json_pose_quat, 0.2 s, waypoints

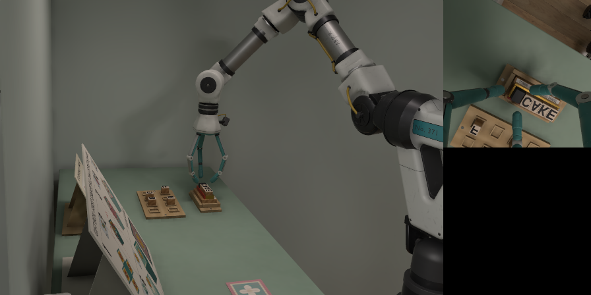R 350 -582 869, 0 0 -100, 15 99 0, 43, tips 0 -28 199, 24 14 200, -24 14 200. Base. Camera 911 638 1331, -43 -86 -26, -90 43 8
{"arm": {"position": [0.350, -0.582, 0.869], "rotation": [0.001, -0.075, -0.997, 0.000], "gripper": 0.043, "thumb": [0.000, -0.028, 0.199], "index": [0.024, 0.014, 0.200], "middle": [-0.024, 0.014, 0.200]}, "base": [0.000, 0.000, 0.000]}

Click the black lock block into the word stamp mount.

{"arm": {"position": [0.349, -0.584, 0.865], "gripper": 0.042, "thumb": [0.000, -0.027, 0.199]}}
